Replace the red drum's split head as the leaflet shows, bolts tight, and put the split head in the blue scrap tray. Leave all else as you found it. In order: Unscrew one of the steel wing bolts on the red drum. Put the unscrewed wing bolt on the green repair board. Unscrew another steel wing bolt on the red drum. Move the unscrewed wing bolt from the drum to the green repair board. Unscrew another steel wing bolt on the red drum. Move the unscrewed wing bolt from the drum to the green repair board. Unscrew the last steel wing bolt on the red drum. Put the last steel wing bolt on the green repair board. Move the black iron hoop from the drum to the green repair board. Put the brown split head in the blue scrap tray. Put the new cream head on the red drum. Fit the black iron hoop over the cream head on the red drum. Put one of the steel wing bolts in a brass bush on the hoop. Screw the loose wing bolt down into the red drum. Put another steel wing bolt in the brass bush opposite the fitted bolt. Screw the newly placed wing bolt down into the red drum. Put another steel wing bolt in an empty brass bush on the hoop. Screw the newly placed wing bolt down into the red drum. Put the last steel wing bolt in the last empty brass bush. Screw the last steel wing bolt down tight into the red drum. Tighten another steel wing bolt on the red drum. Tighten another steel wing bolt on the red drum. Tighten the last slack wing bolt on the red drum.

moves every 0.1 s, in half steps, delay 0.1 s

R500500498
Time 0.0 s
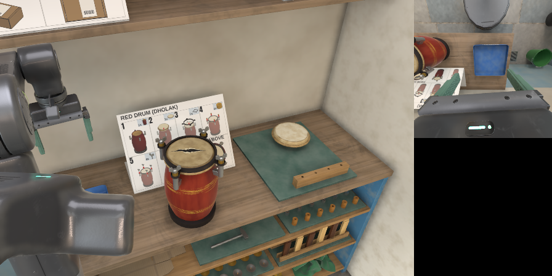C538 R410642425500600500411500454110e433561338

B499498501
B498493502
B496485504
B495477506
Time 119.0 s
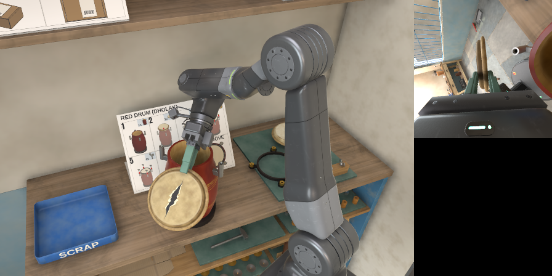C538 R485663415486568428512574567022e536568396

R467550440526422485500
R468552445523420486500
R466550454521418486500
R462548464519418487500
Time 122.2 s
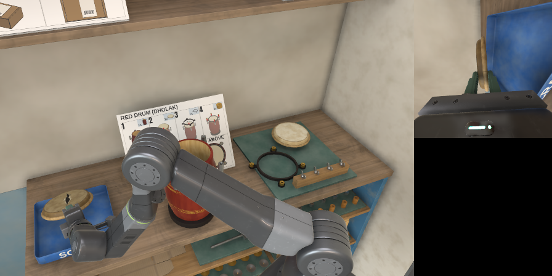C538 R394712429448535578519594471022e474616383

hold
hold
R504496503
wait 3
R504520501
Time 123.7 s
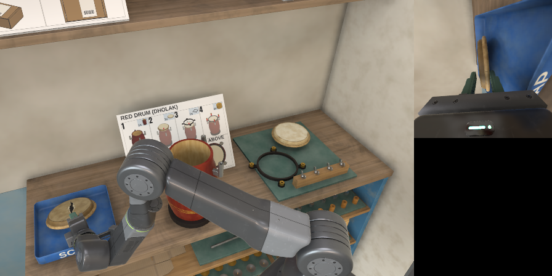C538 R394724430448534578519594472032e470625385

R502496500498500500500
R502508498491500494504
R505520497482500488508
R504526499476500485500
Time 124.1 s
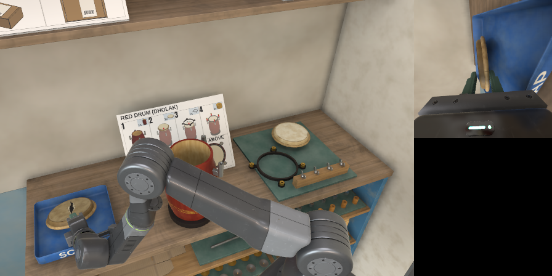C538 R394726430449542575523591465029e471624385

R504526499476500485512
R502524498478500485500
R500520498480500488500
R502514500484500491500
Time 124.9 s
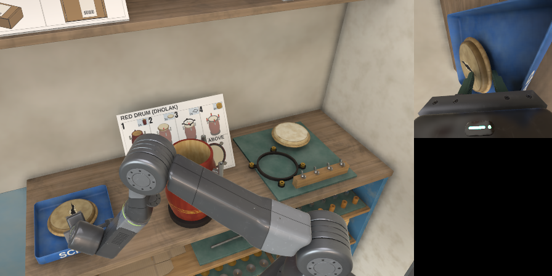C538 R394734430457564564536577447041e472622386

R514476480
R526452464
R531436457
R522452470
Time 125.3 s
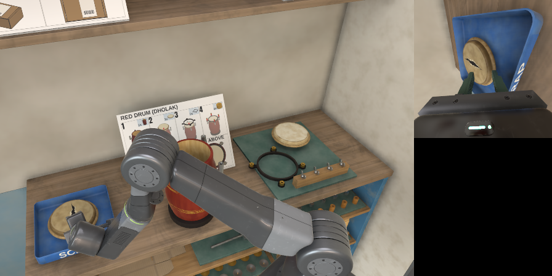C538 R399724423457564564536577447041e476613381

hold
hold
R502498500
hold
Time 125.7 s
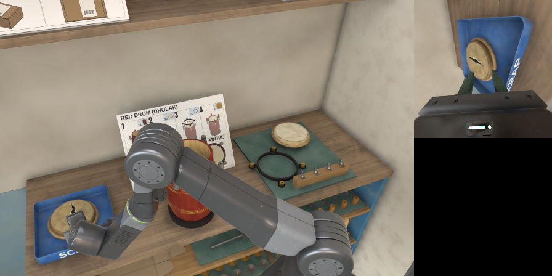C538 R400723422457564564536577447041e477611380

hold
hold
R516482509500502500500
R533462519498506500500
R554436533498510500500
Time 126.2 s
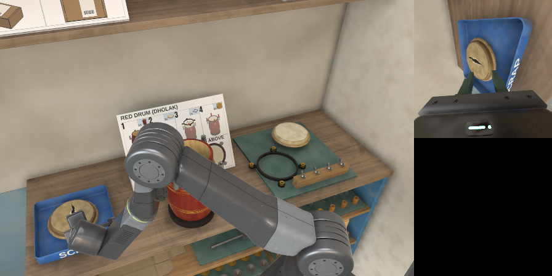C538 R402720423458564564536576446041e479607381

R573420543498512500500
R584410550498514500500
R586408550498514500500
R584408550498514500500
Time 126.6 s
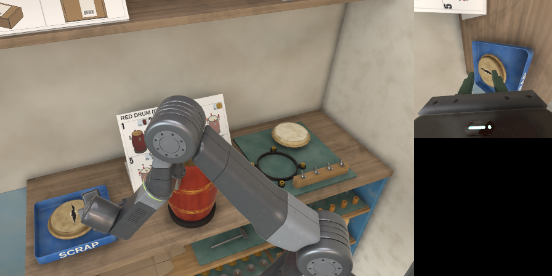C538 R417703433464566566531575442041e494590384

R583406552498516500500
R586408550498516500500
R588410550496516499500
R591414553496518497500
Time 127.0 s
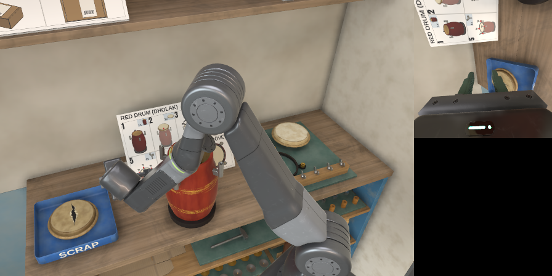C538 R435683444471567568524574437041e513576385

R595420554496520497500
R599426557496524499500
R605432558494526499500
R608446561492530498500
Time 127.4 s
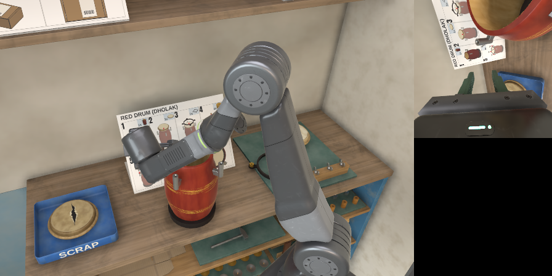C538 R455667456483570569514572432041e530567384

R612458561492532498500
R616474562490536498500
R620488563490540498500
R620506563488542500500
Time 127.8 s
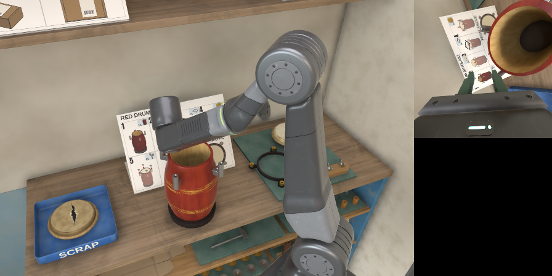C538 R480659469500575566497566425041e540564385

R621524559485544501500
R620536555481550502500
R618540552479554504500
R617544548476556505500
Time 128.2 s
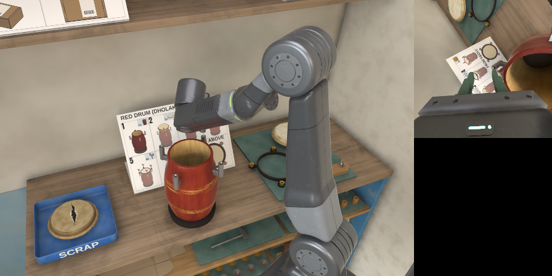C538 R505665482519583553470556423041e542566394

R616548544474558509500
R614552543473560513500
R610552541474560517500
R609554538473560523500
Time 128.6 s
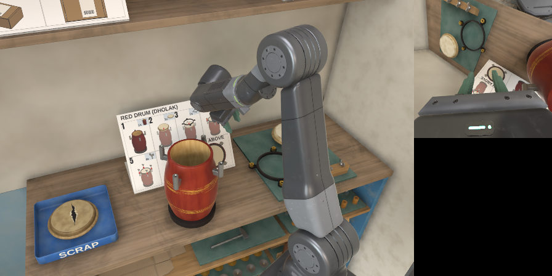C538 R530675492529593524434537435041e543571410

R605554537474558527500
R600554539477558532500
R598554538480558537500
R598554540483556544500
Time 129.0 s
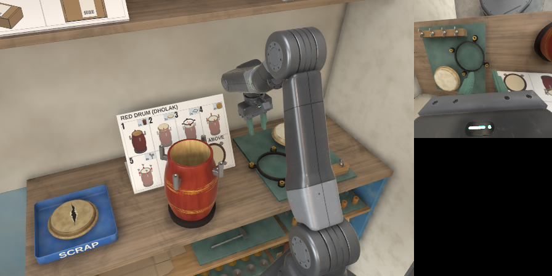C538 R552688501511599496406509466041e553579429

R595554544489556547500
R593554545494556548500
R592554547502554551500
R594552550510554553500
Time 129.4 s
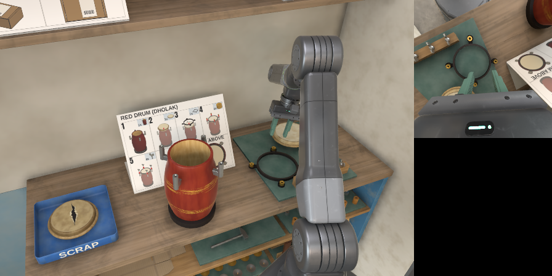C538 R573700512472596491404473508041e574591444

R598550552516552552500
R597548556523552549500
R597548556529552547500
R593544554534550542500
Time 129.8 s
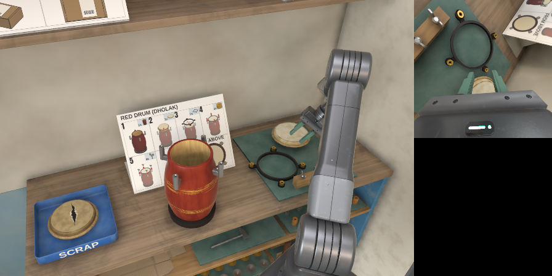C538 R594711524439577520431437535041e599605451

R586542550534546533500
R567536542530536524500
R544532533523526517500
R516526522513514509500
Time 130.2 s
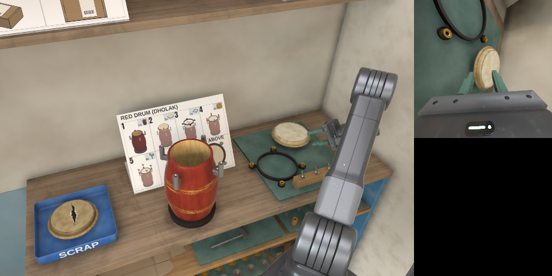C538 R612720535435553554460415535041e615618452

R496518509
R491508504
hold
hold
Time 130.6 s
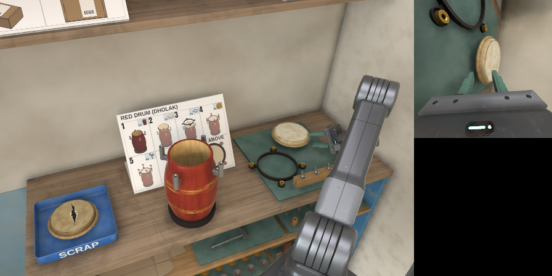C538 R612724537436550559463413534041e616621453

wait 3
R496500497
R495500495
R496498497
hold
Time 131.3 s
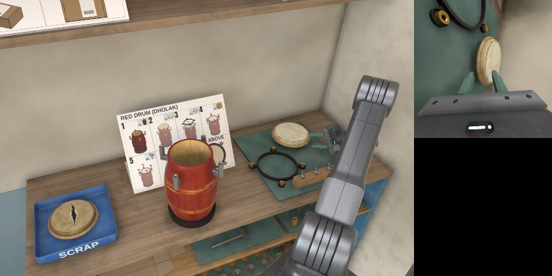C538 R611724537436550559463413534041e616620453

hold
hold
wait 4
R488508508
R480516518
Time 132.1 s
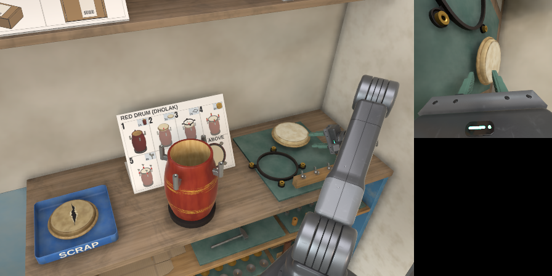C538 R611725538436550559463413534041e615621454

R478520520
R480514516
R483510513
R485508511
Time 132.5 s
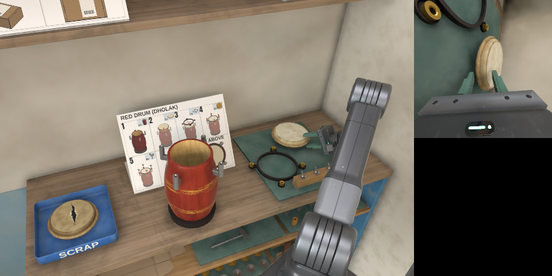C538 R606728542436550558463413534041e613625457

hold
R498500500
R500498498500500500493
hold
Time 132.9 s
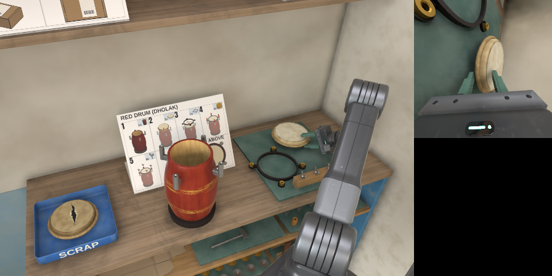C538 R605729543436550558463413534041e612625458

hold
R498498498502500500493
hold
R500500498500500498493
